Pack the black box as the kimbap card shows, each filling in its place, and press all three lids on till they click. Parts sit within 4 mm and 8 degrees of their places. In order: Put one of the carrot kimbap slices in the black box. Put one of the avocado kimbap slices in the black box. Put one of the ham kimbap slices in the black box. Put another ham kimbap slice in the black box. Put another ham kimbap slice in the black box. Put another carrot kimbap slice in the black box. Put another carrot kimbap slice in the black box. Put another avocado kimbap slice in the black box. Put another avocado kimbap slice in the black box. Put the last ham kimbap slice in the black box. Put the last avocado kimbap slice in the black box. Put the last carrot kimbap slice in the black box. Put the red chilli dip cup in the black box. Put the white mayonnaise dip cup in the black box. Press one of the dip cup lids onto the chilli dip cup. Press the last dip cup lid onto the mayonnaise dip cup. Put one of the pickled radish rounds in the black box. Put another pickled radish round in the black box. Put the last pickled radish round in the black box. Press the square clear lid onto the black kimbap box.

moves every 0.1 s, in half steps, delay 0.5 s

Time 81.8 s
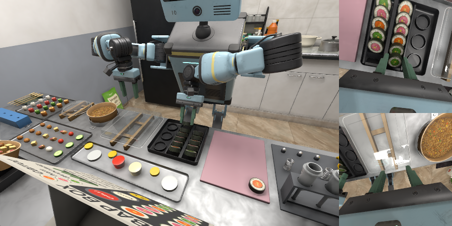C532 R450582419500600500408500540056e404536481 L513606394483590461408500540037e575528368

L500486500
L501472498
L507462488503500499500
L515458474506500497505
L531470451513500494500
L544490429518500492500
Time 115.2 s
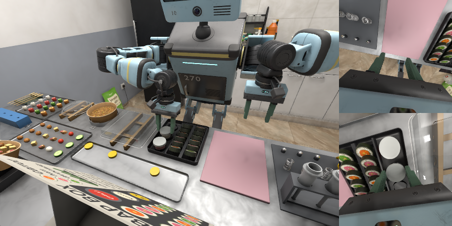C532 R490607384493598484408500540052e429541434 L571582366500600500408500540056e647529378

R502508501500500500510
R502504501500500500507
hold
hold
R500498500
R500488500
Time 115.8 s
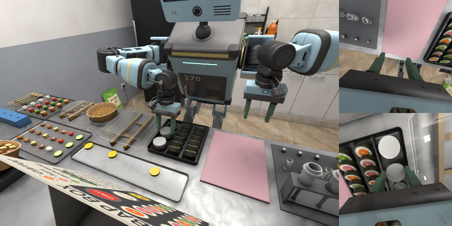C532 R490609384493598484408500540052e429542434 L571582366500600500408500540056e647529378

R500476500
R498462492
R494456478500500500484e505476499
R490468450e514480492
R484486425e524496479
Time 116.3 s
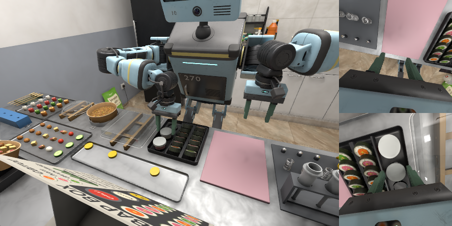C532 R490609385493598484408500540059e429542434 L571582366500600500408500540056e647529378

R483500411e532506473
R480506404
R480516404
R481524405
R482532408
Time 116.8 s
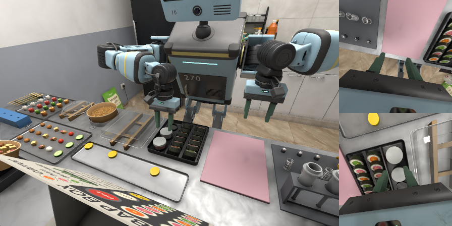C532 R488600377493598484408500540043e430537433 L571582366500600500408500540056e647529378

R482534415
R486528436
R491520460
R496510479
hold
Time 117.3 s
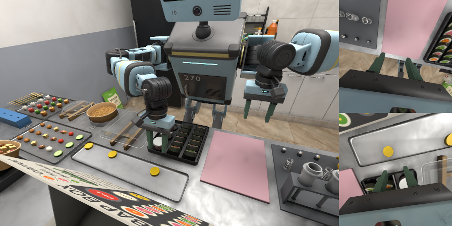C532 R483604351493599485408500540043e442542424 L571582366500600500408500540056e647529378

hold
hold
R500514500e500500500
R502528501500500500497e504506498
R502528501
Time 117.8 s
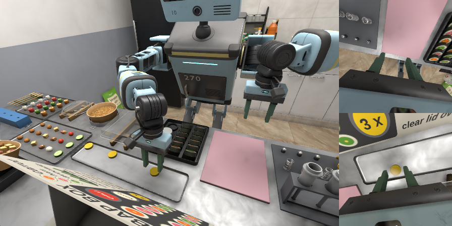C532 R480609339493599484408500540043e453548418 L571582366500600500408500540056e647529378

R500518500500500500497
R499510502
R500504500
hold
R500500500500500500497
hold
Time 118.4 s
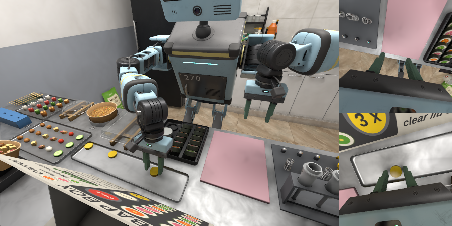C532 R480614339493598484408500540040e453550418 L571582366500600500408500540056e647528378

R500500500500500500497
R500500500
R500498500500500500497
R500488500
R501474503
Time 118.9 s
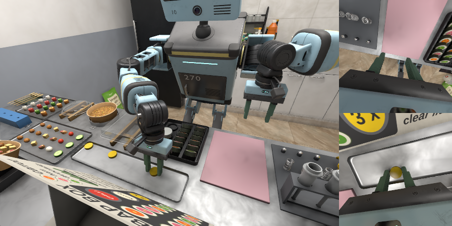C532 R480615339493598484408500540034e453550418 L571582366500600500408500540056e647529378

R504456516
R509446536
R516448560
R521458579e447462531
R522472592e447466534
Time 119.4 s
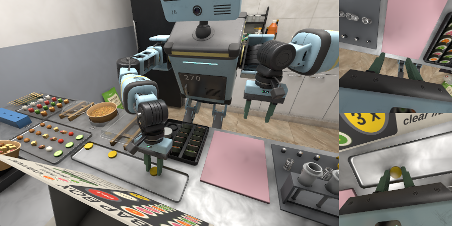C532 R480614339493598484408500540032e453550418 L571582366500600500408500540056e647529378

R526486599e453478533
R526496601e459486530
R526500601e464488530
R526504601e471490525
R526506601e475492523
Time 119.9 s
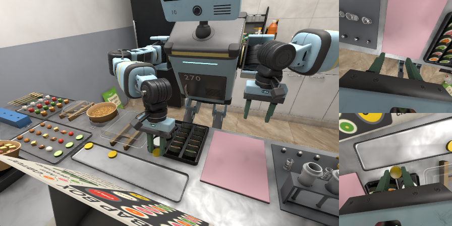C532 R483601351493598483408500540032e443541423 L571582366500600500408500540056e647529378

R526512599
R523518590
R518520568
R512518542
R507512520
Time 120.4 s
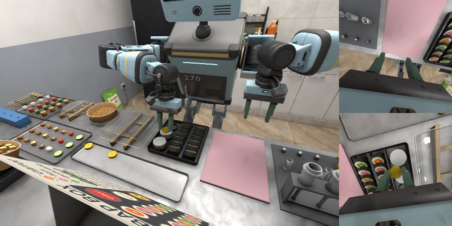C532 R491599378493598483408500540032e432537432 L571582366500600500408500540056e647529378

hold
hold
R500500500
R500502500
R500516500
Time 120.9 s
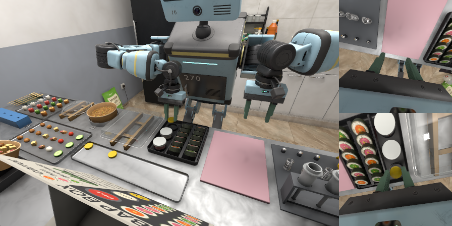C532 R496603399493598483408500540032e429538435 L571582366500600500408500540056e647529378

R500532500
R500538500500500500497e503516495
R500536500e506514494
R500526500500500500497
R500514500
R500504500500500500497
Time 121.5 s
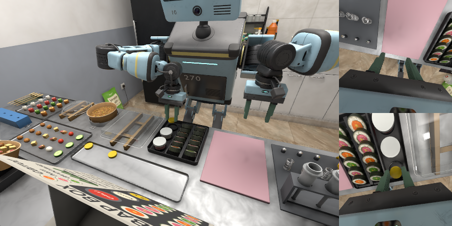C532 R497605400493598484408500540029e429539435 L571582366500600500408500540056e647529378

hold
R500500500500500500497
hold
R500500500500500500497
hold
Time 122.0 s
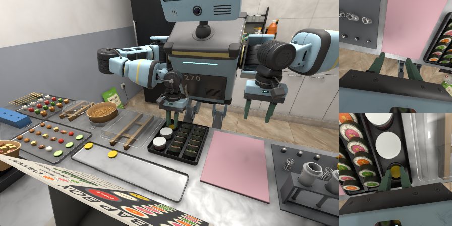C532 R497613400493599484408500540023e429543434 L571582366500600500408500540056e647529378

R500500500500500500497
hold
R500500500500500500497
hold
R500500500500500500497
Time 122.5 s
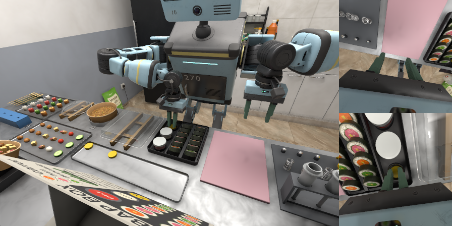C532 R497613400493598484408500540014e429543434 L571582366500600500408500540056e647529378

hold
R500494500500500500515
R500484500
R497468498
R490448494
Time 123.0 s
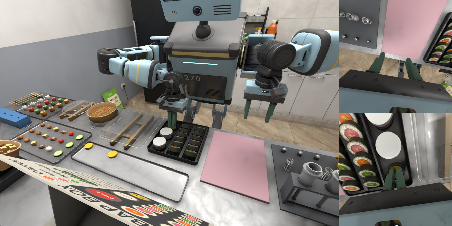C532 R497613400493598484408500540006e429543434 L571582366500600500408500540056e647529378

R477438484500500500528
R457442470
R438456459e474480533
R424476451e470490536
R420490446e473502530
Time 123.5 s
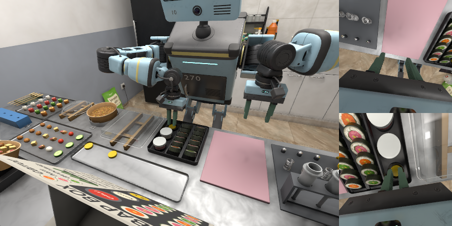C532 R496609400493598484408500540015e429541434 L571582366500600500408500540056e647529378

R419496445e479506525
R418500442
R417502444
R419502445
R419506445
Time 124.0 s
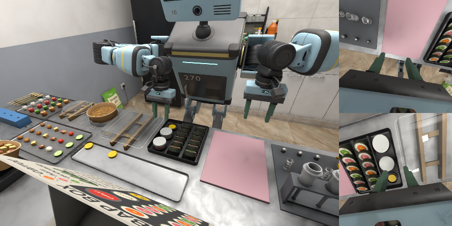C532 R483596391493599484408500540043e422535442 L571582366500600500408500540056e647529378

R420508443e499506497
R420510446
R429520451
R444540460
R462550473
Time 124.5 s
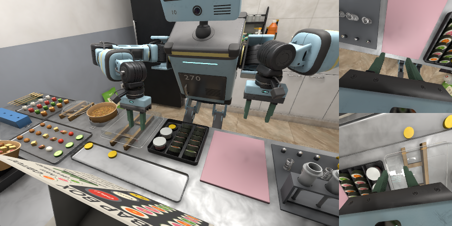C532 R460596375493599485408500540043e418538447 L571582366500600500408500540056e647529378

R480546486
R494530494
R499514497
hold
hold
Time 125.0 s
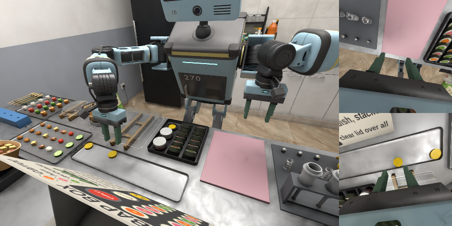C532 R440602362493599485408500540043e420543444 L571582366500600500408500540056e647529378

hold
R500514500
R500530500500500500497e501510498
R500532500e501510498
R500520500500500500497e501508498
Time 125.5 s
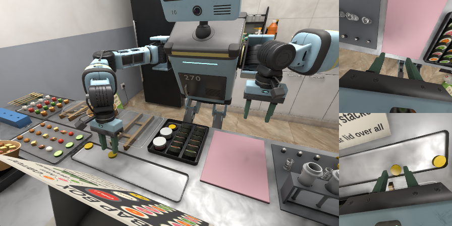C532 R437609360493599484408500540043e420547443 L571582366500600500408500540056e647529378

R502510501500500500497e500506500
Re500500500
hold
R500498500498500499497
R500500500
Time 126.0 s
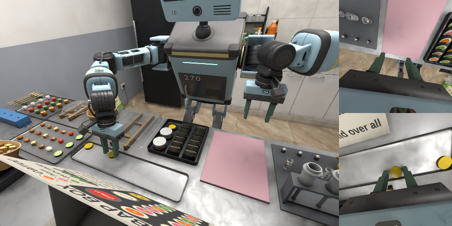C532 R437615360493599484408500540038e420548443 L571582366500600500408500540056e647529378

R498500499500500500497
hold
R500498500500500500497
R502486501
R501470503
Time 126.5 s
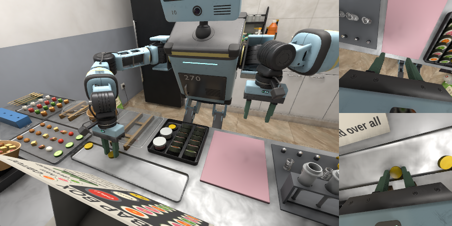C532 R437615360493598484408500540034e420549443 L571582366500600500408500540056e647529378

R504446505
R513426510
R535428523e495458513
R557446538
R573468550
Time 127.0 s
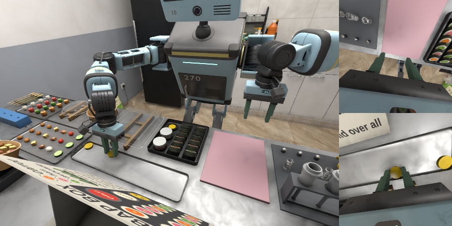C532 R437613360493598484408500540032e420548443 L571582366500600500408500540056e647529378

R584484559
R589494562e500486504
R589500562e506482497
R592502561
R592502561
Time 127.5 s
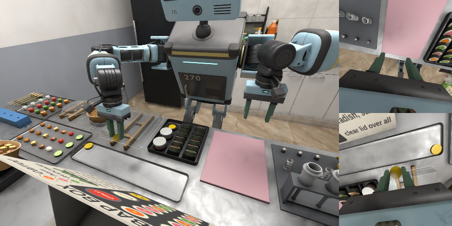C532 R447597367493598483408500540032e419540446 L571582366500600500408500540056e647528378

R590504560
R587512561
R582524558
R575532551e534506462
R555534537e527506470
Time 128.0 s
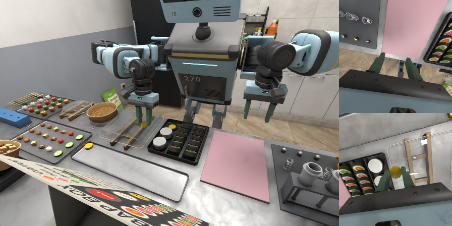C532 R471595383493598483408500540032e419536446 L571582366500600500408500540056e647530378

R532530521
R515520511
hold
hold
hold
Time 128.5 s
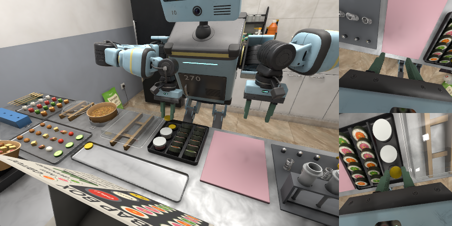C532 R494600398493598483408500540032e426536438 L571582366500600500408500540056e647529378

R499514497
R499530495502500501500
R499536497
R500532500
R500524500
R500514500498500499507
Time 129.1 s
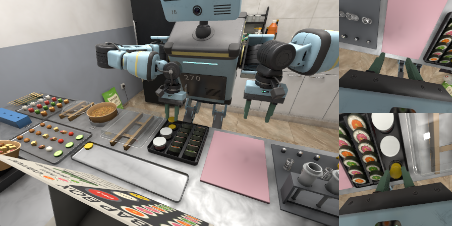C532 R497604400493598484408500540032e428537435 L571582366500600500408500540056e647529378

hold
R500500500500500500500
hold
R500498500
R500488500
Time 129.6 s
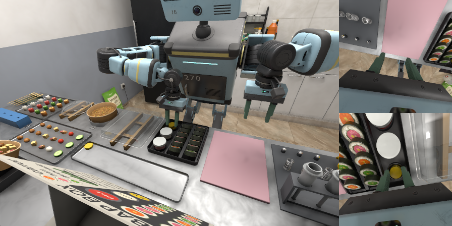C532 R497612400493599484408500540032e429542434 L571582366500600500408500540056e647529378

R498472499
R492450498500498500500
R480436495502494501500e485460521 Le500500500
R455442485503488499500e472468537
R431456476504482498500e455484553
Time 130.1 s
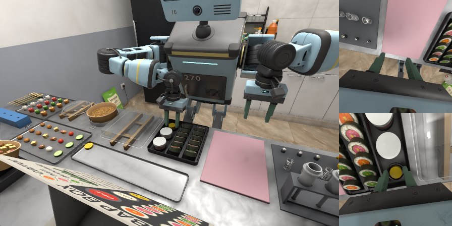C532 R497612400493598484408500540039e429543434 L571582366500600500408500540056e647529378

R413476470505478499500e453496556
R404490467505476499500
R401498467505474499500
R399500466506474501500
R399500466506474501500
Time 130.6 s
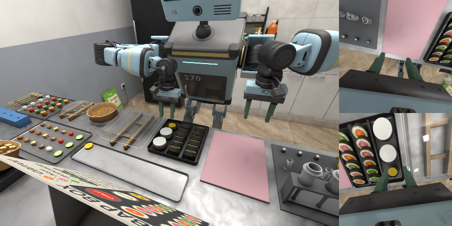C532 R489598397495599485406500534039e425536439 L571582366500600500408500540056e647529378

R402500466504474500500
R402500466504472500500e491506516
R399500466506472501500e494504506
R399504466506474501500e499504497
R401508467505474503500
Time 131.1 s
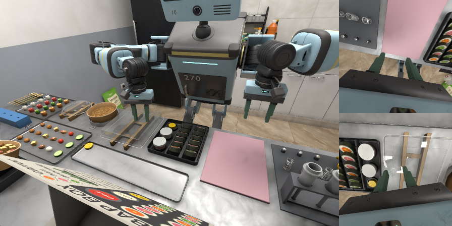C532 R462596388499599490401500511039e414538453 L571582366500600500408500540056e647529378

R402510466503474502500
R405516468505476503500
R415532471504478505500
R431548476502480504500
R453548482501488503500
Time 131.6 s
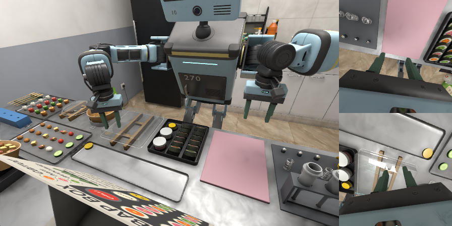C532 R434597379501600495401501485039e412540456 L571582366500600500408500540056e647529378

R472538488501494503500
R490522494
R499506497500498500500
R500500500
hold
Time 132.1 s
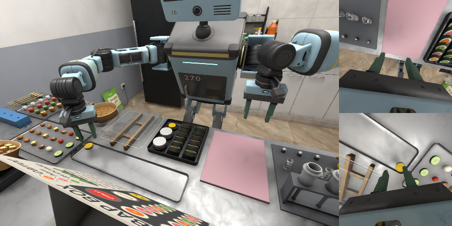C532 R411605372501600500406501466039e415545450 L571582366500600500408500540056e647529378

R500502500
R500512500e501498498
R500522500
R501524498
R501524498
